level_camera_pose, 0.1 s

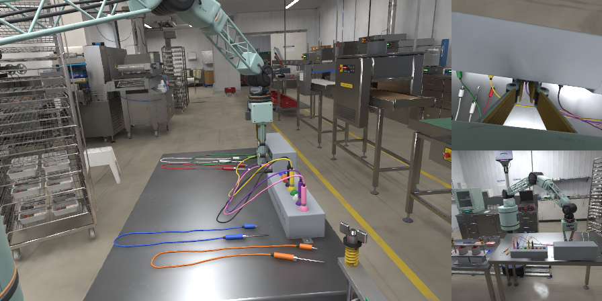R 126 405 1261, 0 100 0, 4 0 -100, 12. Base. Camera 473, -2 27 96, 100 6 0
R532601565500600500504500400012 B500500500

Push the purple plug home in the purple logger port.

R531601565500600500503500400022
